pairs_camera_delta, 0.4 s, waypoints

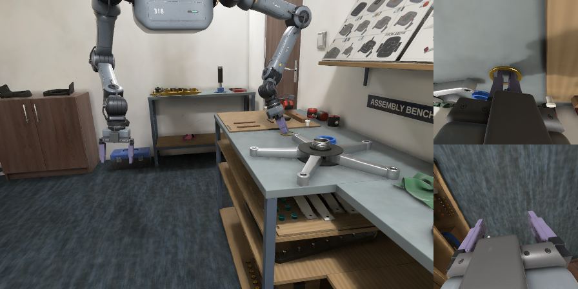R -391 58 1090, -7 97 23, -99 -4 -12, 94. L 325 -68 1326, 41 91 9, 43 -28 86, 14. Base. Camera 363, -3 -95 -30

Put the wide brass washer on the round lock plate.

R: position x=-1 y=+0 z=+0 | L: position x=-9 y=+0 z=+5 rotation rx=+0.1 ry=-0.1 rz=+0.3 grip=+1
